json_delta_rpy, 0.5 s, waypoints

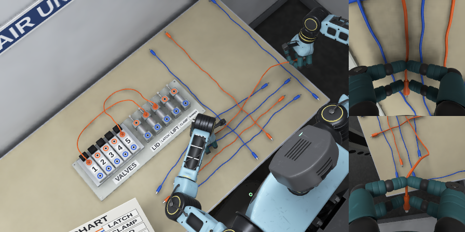R 311 -452 191, -4 31 -95, 89 -42 -17, 0, tips 19 -6 108, 19 7 109, -19 11 108, -19 -11 108. L 403 -48 13, -1 -2 -100, -94 33 0, 0, tips 19 6 109, 19 -8 109, -19 -12 108, -19 10 108. Base. Camera 126 345 1703, 24 -22 -94, -76 -65 -4

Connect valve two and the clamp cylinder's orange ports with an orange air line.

{"right": {"position": {"x": 59.3, "y": 39.7, "z": 47.2}, "rotation": {"roll": -0.2, "pitch": -5.9, "yaw": -5.8}, "thumb": {"thumb_x": 0.0, "thumb_y": 3.5, "thumb_z": -2.0}, "index": {"index_x": 0.0, "index_y": -6.6, "index_z": -5.5}, "middle": {"middle_x": 0.0, "middle_y": -6.7, "middle_z": -4.3}, "ring": {"ring_x": 0.0, "ring_y": 6.3, "ring_z": -5.0}}, "left": {"position": {"x": 44.3, "y": 59.3, "z": 136.8}, "rotation": {"roll": -17.5, "pitch": 3.4, "yaw": 24.7}, "thumb": {"thumb_x": 0.0, "thumb_y": -4.9, "thumb_z": -3.3}, "index": {"index_x": 0.0, "index_y": 7.8, "index_z": -5.4}, "middle": {"middle_x": 0.0, "middle_y": 7.0, "middle_z": -4.4}, "ring": {"ring_x": 0.0, "ring_y": -6.5, "ring_z": -4.5}}, "base": {"forward": 0.1, "left": 0.1, "turn_left": 0.0}}
